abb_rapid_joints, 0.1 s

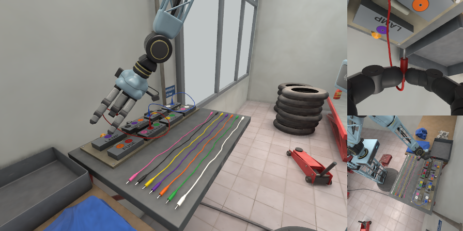R joints 7 43 13 109 -39 -11 -73, 848 108 164, 59 27 -77, -40 91 1, 2, tips 0 -15 158, 30 96 176, 0 10 160, -30 95 176. Torso joints 634. Base. Camera 416 526 378, 39 -84 -39, -91 -40 -5
MoveAbsJ [7.0,43.5,12.9,109.0,-39.1,-11.0,-73.3], vmax, fine, tool0;
g_MoveTo 1.6;
Set_thumb [0.0,-15.2,157.8];
Set_index [30.3,95.6,176.1];
Set_middle [0.0,9.7,160.5];
Set_ring [-30.3,95.2,176.0];
Set_torso [633.9];
Set_base [0.0,0.0,0.0];

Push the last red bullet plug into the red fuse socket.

MoveAbsJ [4.9,48.0,8.6,110.2,-34.8,-22.7,-79.9], vmax, fine, tool0;
g_MoveTo 0.0;
Set_thumb [0.0,-3.9,151.2];
Set_index [30.3,96.0,175.8];
Set_middle [0.0,-7.8,148.9];
Set_ring [-30.3,94.8,176.2];
